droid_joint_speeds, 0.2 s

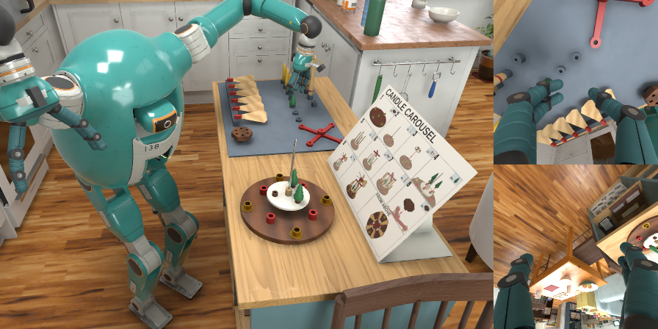R joints 97 127 -39 124 122 -93 -57, 334 -387 338, 34 0 -94, 0 100 0, 126, tips 0 -75 146, 12 74 147, -12 74 147. L joints 126 121 -109 113 -77 92 -77, 319 504 127, -14 0 -99, -1 -100 1, 37, tips 0 28 145, 12 -27 147, -12 -26 147. Torso joints 425. Base. Camera 901 -633 728, -46 66 -60, 82 58 1

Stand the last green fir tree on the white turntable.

[0.00, -0.01, 0.00, -0.01, 0.00, 0.00, 0.00, 0.00, 0.000, 0.000, 0.000, 0.000, 0.000, 0.000, 0.000, 0.000, 0.000, -0.17, 0.42, -0.09, -0.19, -0.29, -0.08, -1.37, 0.70, 0.000, 0.000, 0.000, 0.000, 0.000, 0.000, 0.000, 0.000, 0.000, -0.001, 0.000, 0.000, 0.00]
